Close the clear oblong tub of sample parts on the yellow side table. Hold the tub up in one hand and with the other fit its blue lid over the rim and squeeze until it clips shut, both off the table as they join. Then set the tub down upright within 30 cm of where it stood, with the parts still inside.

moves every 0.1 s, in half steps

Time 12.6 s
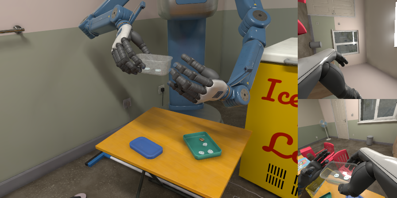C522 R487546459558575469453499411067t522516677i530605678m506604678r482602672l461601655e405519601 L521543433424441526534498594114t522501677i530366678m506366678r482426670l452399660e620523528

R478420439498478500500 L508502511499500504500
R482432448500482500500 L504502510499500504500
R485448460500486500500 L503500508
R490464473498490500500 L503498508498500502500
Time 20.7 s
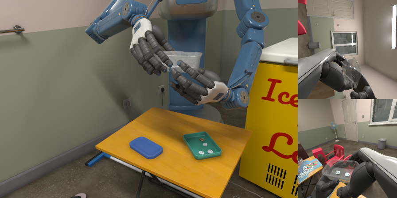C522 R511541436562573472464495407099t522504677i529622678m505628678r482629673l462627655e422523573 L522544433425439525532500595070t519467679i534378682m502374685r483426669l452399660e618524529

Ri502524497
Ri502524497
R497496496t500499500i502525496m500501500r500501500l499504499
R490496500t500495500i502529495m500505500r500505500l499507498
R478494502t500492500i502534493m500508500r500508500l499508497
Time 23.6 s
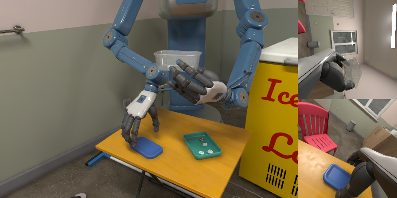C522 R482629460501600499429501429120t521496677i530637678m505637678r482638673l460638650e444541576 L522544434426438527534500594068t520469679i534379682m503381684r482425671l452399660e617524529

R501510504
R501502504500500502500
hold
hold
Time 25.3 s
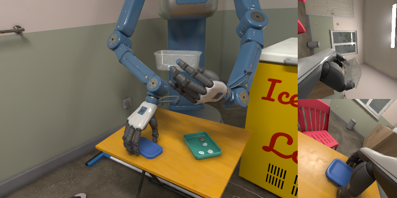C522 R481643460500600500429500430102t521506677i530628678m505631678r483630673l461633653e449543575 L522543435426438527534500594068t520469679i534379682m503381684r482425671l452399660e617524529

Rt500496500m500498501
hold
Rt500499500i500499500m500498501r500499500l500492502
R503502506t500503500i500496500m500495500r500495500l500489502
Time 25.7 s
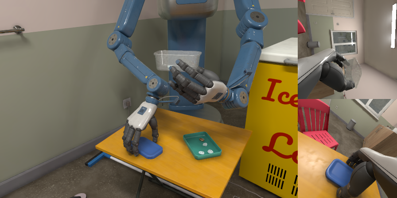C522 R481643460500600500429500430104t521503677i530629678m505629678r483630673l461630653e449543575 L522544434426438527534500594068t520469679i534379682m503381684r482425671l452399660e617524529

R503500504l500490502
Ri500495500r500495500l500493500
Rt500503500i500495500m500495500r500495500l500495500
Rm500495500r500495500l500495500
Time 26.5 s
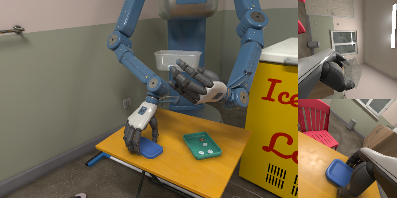C522 R482643460500600500429500430091t521507677i530619678m505620678r483618673l461611655e449543575 L522544434426438527534500594068t520469679i534379682m503381684r482425671l452399660e617524529

Rt500499500i500501500m500495500r499500500l500494500
Rm500495500r500501500l500495500
Rm500500501l500495500
Rt501512500i500494500m500498500r500499500l500511500
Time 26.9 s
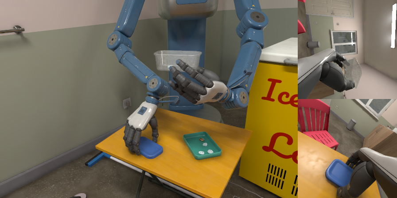C522 R481643460500600500429500430092t521505677i530620678m505617678r482617673l461605655e449543575 L522544434426438527534500594068t520469679i534379682m503381684r482425671l452399660e617524529

Rt501524499i500488499m500496499r500497500
R501500504t502533498i500484499m501492499r500496500
Rt501531498r500496499
Rt501533497i499482498m500488498l500498500
hold
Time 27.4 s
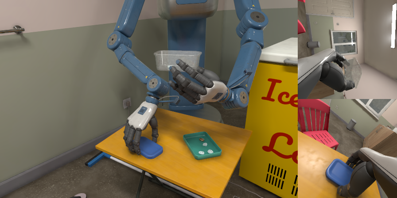C522 R482643460500600500429500430087t522509677i530618678m505617678r482616672l461615655e449543575 L522544434426438527534500594068t520469679i534379682m503381684r482425671l452399660e617524529

Rr500496500
Rm501489499
R500498502
R500492502
R500480502
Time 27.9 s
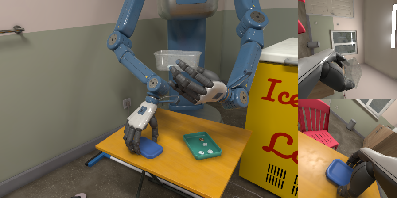C522 R481643460500600500429500430087t522509677i529617678m506617678r482616673l461614655e449543575 L522544434426438527534500594068t520469679i534379682m503381684r482425671l452399660e617524529

R498462500500498500500
R498444498
R496422499500496500500e469480495
R493406497500494500500e460474492
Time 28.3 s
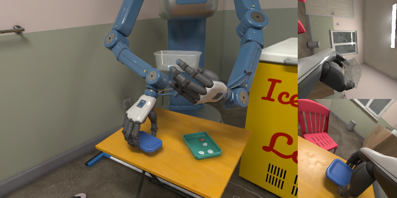C522 R481632460500600500430500429087t522509677i529617678m506617678r482616673l461614655e444541576 L522544434426438527534500594068t520469679i534379682m503381684r482425671l452399660e617524529

R491394493500492500500t499533497m500489498e458470491
R491390493502490500500e460468488
R491384491502490500500e461464484
R491382491502490500500e463464482
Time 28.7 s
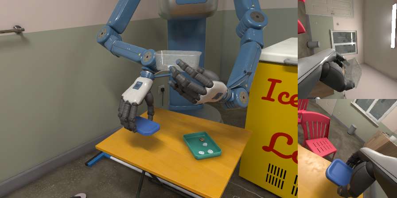C522 R479610459500600499434499424087t521509677i529617678m505617678r482616673l461614655e434535575 L522544434426438527534500594068t520469679i534379682m503381684r482425671l452399660e617524529

R489382492502490500500e464462479
R489384492502490502500e468462479
R489382492502490502500e472460476
R491384491502490500500e474460476
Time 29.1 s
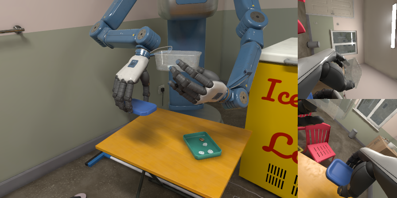C522 R476586457499600499440499420087t521509677i529617678m505617678r482616673l461614655e426527573 L522544434426438527534500594068t520469679i534379682m503381684r482425671l452399660e617524529

R489384492502490500500e474458476
R489382492502490500500e477458473
R489380492500490500500e479458473
R491382491500490500500e483458470
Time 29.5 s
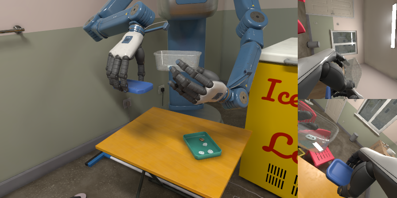C522 R474563455499600499446499416087t521509677i529617678m505617678r482616673l461614655e420518569 L522544434426438527534500594068t520469679i534379682m503381684r482425671l452399660e617524529

R489382492500490502500e485456470
R489382494502490502500e489456467
R493386493502492500500e492456465
R498392488502492500500
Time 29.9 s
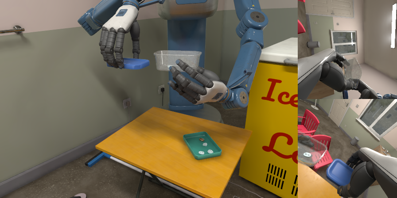C522 R471539453499600499451499413087t521509677i529617678m505617678r482616673l461614655e417509564 L522544434426438527534500594068t520469679i534379682m503381684r482425671l452399660e617524529

R511406482500490500500
R527422477500490500500
R548446472500490502500
R563464466500490502500
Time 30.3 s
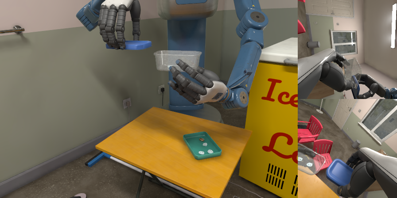C522 R476523448499600499458499409087t521509677i529617678m505617678r482616673l461614655e420504555 L522544434426438527534500594068t520469679i534379682m503381684r482425671l452399660e617524529

R581482461500490500500
R588492455498492500500e565496441
R592498455498492500500e568494443
R588498457498490500500
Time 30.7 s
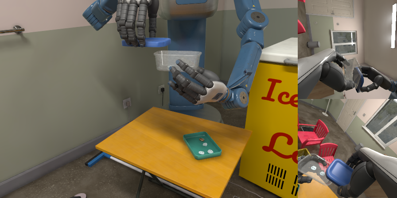C522 R493521438498600500464500407087t521509677i529617678m505617678r482616673l461614655e432502543 L522544434426438527534500594068t520469679i534379682m503381684r482425671l452399660e618525529

R577496465498492500500
R563496474498494500500
R544498483
R526498488496498499500
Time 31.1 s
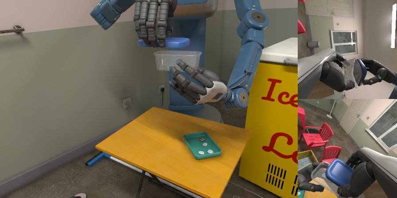C522 R506521431498600501468500405087t521509677i529617678m505617678r482616673l461614655e443501535 L522544434426438527534500594068t520469679i534379682m503381684r482425671l452399660e618525529

R514498496
hold
R500498502500500500500
hold
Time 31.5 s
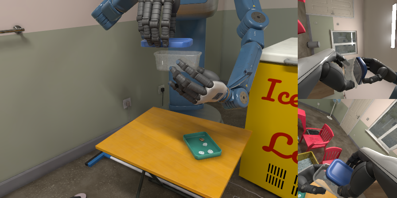C522 R507522430498600499469499405087t521509677i529617678m505617678r482616673l461614655e444502535 L522544434426438527534500594068t520469679i534379682m503381684r482425671l452399660e618525529

R502496502
R505498505498500500500
R521504517496500499500
R537512530492500499500
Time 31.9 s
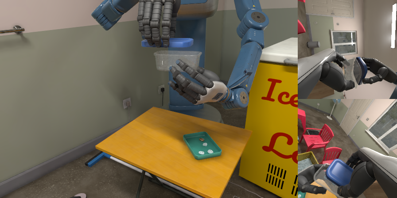C522 R509522431499600498468498405087t521509677i529617678m505617678r482616673l461614655e444503535 L522544434426438527534500594068t520469679i534379682m503381684r482425671l452399660e618525529

R544518531489500498500
R534520523489498496500
R518518511493498497500
R507516505
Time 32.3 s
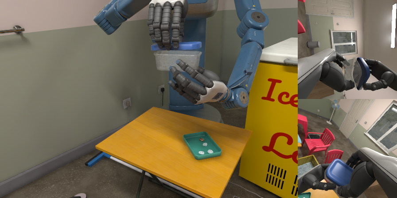C522 R516526435500600491469491405087t521509677i529617678m505617678r482616673l461614655e444508539 L522544434426438527534500594068t520469679i534379682m503381684r482425671l452399660e618525529

R504512499
R504510497e504498497
R503506495
R505502491
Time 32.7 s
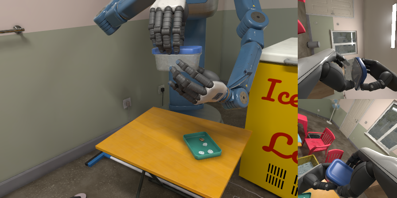C522 R516529434500600491469492405087t521509677i529617678m505617678r482616673l461614655e444508539 L522544434426438527534500594068t520469679i534379682m503381684r482425671l452399660e618524529

R508498489 Lr501502498
R508498489502500502500
R507500493507500503500
R505502495509500505500 Lt499478496r500499500
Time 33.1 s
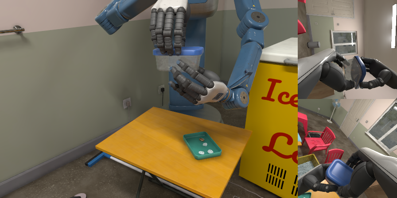C522 R517529432499600494469494405087t520508677i529617678m505616678r482616673l461614655e447507537 L522544434426438526533500594068t520468679i534379682m503380684r483427669l452399660e618524529

R504504497509502505500 Lt497477496r500499501
R502504500507500505500 Lt496476496
R499504504505500503500
R497506509
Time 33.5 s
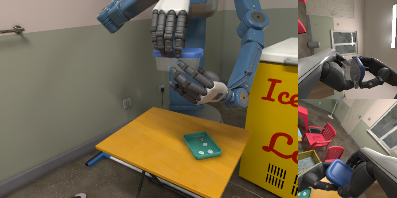C522 R517531432496600500469499405087t520508677i529617678m505616678r482616673l461614655e449506534 L522544434426438526533500594067t518468680i534379682m503380684r483426670l452399660e618525529

R499504508 Lr499499501
hold
hold
Lt499476496r500498501
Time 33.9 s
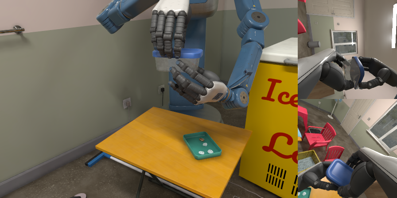C522 R517531433496600499469498405087t520509677i529617678m505616678r482616673l461614655e449506535 L522544434426438526534500594067t517468680i534379682m503380684r482426670l452399660e618525529

R501502504
R501508504
R501514504
R501518504
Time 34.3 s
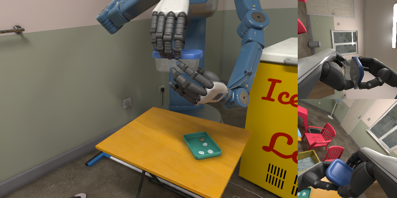C522 R517532433496600499469498405087t520509677i529617678m505616678r482616673l461614655e449507535 L522544434425439526534499594067t518468680i534379682m503380684r482426670l452399660e618525529

R501520504 Lr501499500
hold
R501514504 Lr502499501
hold
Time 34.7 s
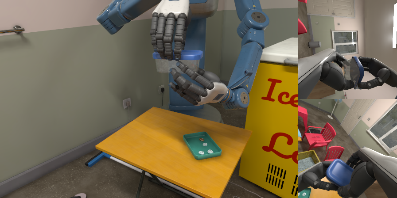C522 R517533433496600499469498405087t520508677i529617678m505616678r482616673l461614655e449507536 L522545434425439526534499594067t518468680i534379682m503380684r483426670l452399660e618525529

Lr501499502
Rt502533497i501484499m500489498r501496500
R501520506
R501524506
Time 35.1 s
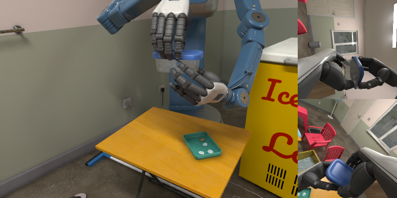C522 R517533433496600499469498405087t520508676i530616678m505616677r483616673l461614655e449507535 L522545434425439526534499594067t518468680i534379682m503380684r483426670l452399660e618525529

R501524506t503534497i499483499m501491499
hold
hold
R499514506
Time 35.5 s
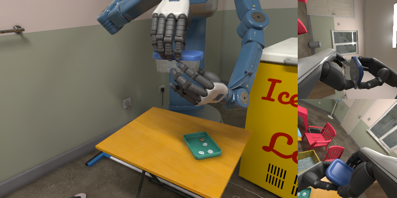C522 R517533433496600499469498405087t521508677i530617678m506616677r483616673l461614655e449507536 L522545434425439526534499594067t519468680i534379682m503380684r483426670l452399660e618525529

R499510506
R501506506
R501504506
hold
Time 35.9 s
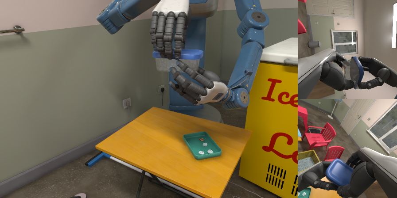C522 R517532433496600499469498405087t521509677i530617678m506616677r483616673l461614655e449507535 L522544434425439526534499594067t519468680i534379682m503380684r483426670l452399660e618524529

R501508504
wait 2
Lt498516498i499501500m500486500r498498500
Lt498524499i499504501
Lt498525498i498506501r497496500
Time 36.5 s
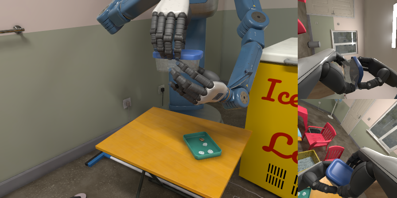C522 R517532433496600499469498405087t522509677i530617678m506616678r483616673l461614655e449507535 L522544434426439526534500594090t517485679i533379682m503368684r482427669l452399660e618524529

Lt498524497i499506501m499486499r498494502
Lt497518496i500504501m499491500r500494503
Lt498509498i502502501m499494500r501497503
Lt499502499i504498500r502500502
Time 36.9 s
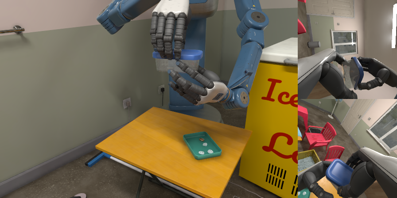C522 R517532433496600500469499405087t521508676i530616678m506616678r483616673l461614655e449507535 L522544434426439526534500594115t514504676i534377683m502358684r482424671l452399660e618524529

Lt500498500i505489498m500501500r502502501
Li504488498r502503501
Li502489498r502502500
Li499488497r501503499
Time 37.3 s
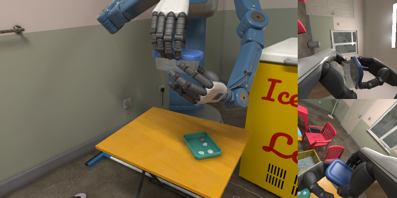C522 R517532433496600500469499405087t522508677i530617678m506616678r483615673l461614655e449507535 L522544434425439527534500594118t515502676i538366681m502359684r484426671l452399660e617524529

Li498494498r501503497
Li498502500r500501498
R501506504t500534497 Li499505501r499499498
R501500504 Li499505501r498498500
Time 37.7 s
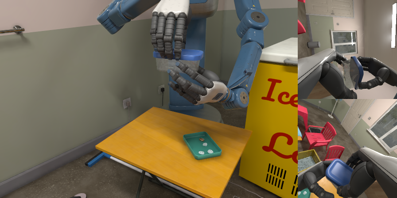C522 R517532433496600500469499405087t522508677i530617678m506616678r483615673l461614655e449507535 L522544434426439527534500594118t515502676i535366681m502359684r483427668l452399660e617524529

R501492504 Li499506501r498497502
R500486502
R500484502 Li499506501r500499502
R500486502 Lt500497500i499501500m501500499r501500501
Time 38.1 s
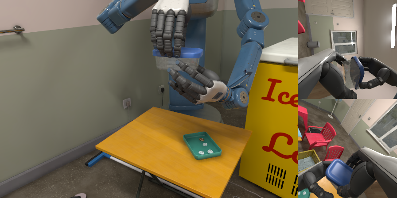C522 R516530433496600500469499405087t522508677i530617678m506616678r483615673l461614655e449506535 L522543434426438527534500594115t515502676i534373682m502359684r482424671l452399660e618524529

Lt501491501i498493499m502496498r501501500
Rt499534497 Lt501489501i497488498m503494497
Lt501490500i497487497m502495497
Lt500493500i498491498m501496497
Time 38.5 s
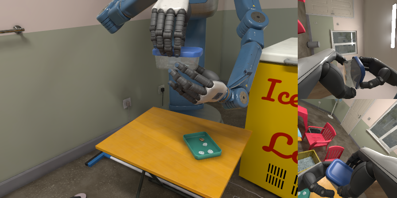C522 R516530433496600500469499405087t521508676i530617678m506616678r483616673l461614655e449506535 L522544434426438527534500594112t516490676i531360679m505354681r482425671l452399660e618524529

R499494504 Lt500496500m501499498
R493488505 Lt500498500m501501498
R477486510e482490503 Li499499500m500502499
R462484516 Lt500499500i500498499m500503499
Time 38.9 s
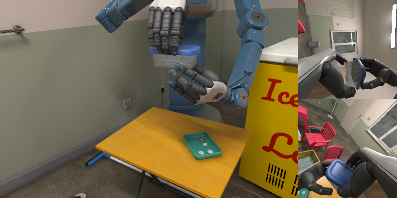C522 R513528434496600500469499405087t521508676i530617678m506616678r483616673l461614655e447505535 L522544434426438527534500594111t516487676i530356678m506355678r482425671l452399660e617524529

R441484524 Li500497499
R428488528 Li500494498
R420500531 Li500494498
R423516537 Li500495499
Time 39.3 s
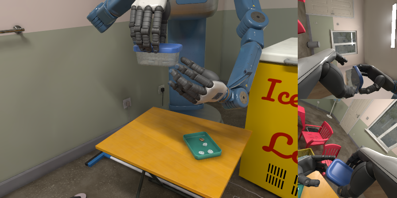C522 R500527439496600499469498405087t521509676i530617678m506616678r483616673l461614655e436505543 L522544434426438527534500594111t516487677i530354678m506356678r482425671l452399660e617524529

R440534540e445512549
R458552541 Li500498499
R480572540502500500500 Li500504501
R496586541
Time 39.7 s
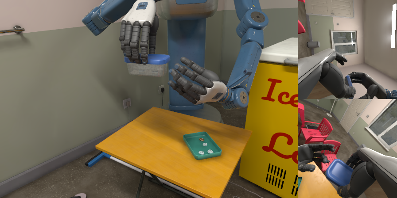C522 R491540448497600500469499405087t521509676i530617678m506616678r483616673l461614655e426510554 L522544434426438527534500594111t516487677i530354677m506356678r482425671l452399660e618524529

R507596541
R511600543500500500500e495538543
R513600542e495536543
R513600542e499536543
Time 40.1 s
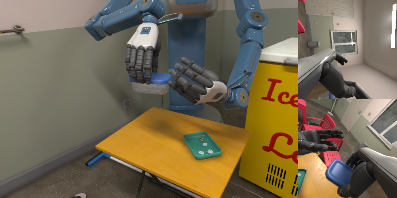C522 R492561457497600500469499405087t521509676i530617678m506616678r483616673l461614655e424518564 L522544434426438527534500594110t516487677i530356678m506356678r482425671l452399660e617524529

R513602541e503538542
R513604541500500498500e504538540
R512602539e506536539
R512602539e510536539
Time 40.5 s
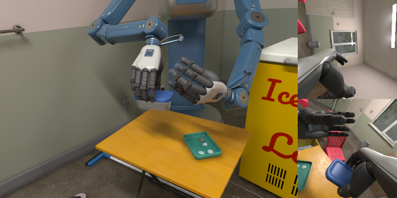C522 R495583465498600500469500405087t521509676i530617678m506616678r483616673l461614655e424525573 L522544434426438527534500594110t516487677i530356678m506356678r482425671l452399660e617525529

R512602539500498500500e512534537
R510604539e514534534
R512602537e516532534
R512600535498500498500e519532531
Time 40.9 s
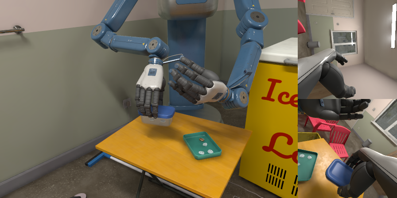C522 R497606472498600500470500405087t521509676i530617678m506616678r483616673l461614655e427532581 L522544434426438527534500594110t516487677i530356678m506356678r482425671l452399660e617524529

R511596531e521530527
R508590527e522528521
R505578519
R506564513
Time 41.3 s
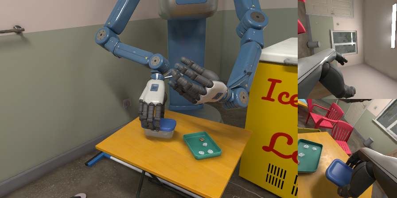C522 R498624477499600500470500405087t521509676i530617678m506616678r483616673l461614655e431538586 L522544434426438527534500594110t516487677i530356678m506356678r482425671l452399660e617524529

R503546508
R503530504
R500516502
R502508502
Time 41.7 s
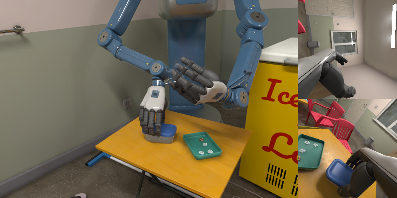C522 R499631478499600500470499405087t521508676i530617678m506616678r483616673l461614655e434540587 L522544434426438527534500594110t516487677i530356678m506356678r482425671l452399660e617524529

R500500502500500500500
hold
Rt502534497m500490498
hold
Rt501524499i500488499m500493499r500497500
Rt500507500i500497500m500498500r500499500
R502498502t499500500i500501500m500501500r500501500
Rt500499500l500501500
Ri500501500m500501500r500501500l500502500
Rt500499500m500501500r500501500
Rt500497500i500503500m500503500r500504500l500504500
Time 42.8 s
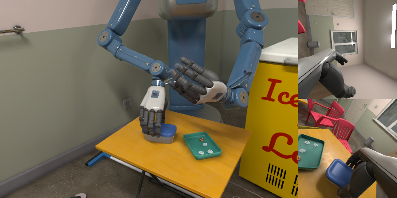C522 R499631478499600500470500405092t521506676i530619678m505619678r483618673l461616655e434540587 L522544434426438527534500594110t516487677i530356678m506356678r482425671l452399660e617524529

Rt500494500i500510500m500510500r500509500l500509500
Rt500493500i500513500m500512500r500514500l501511500
R500494500t500492500i500512500m500513500r500514500l501513497
R500490500t500491500i500510500m500511500r500513500l501511496
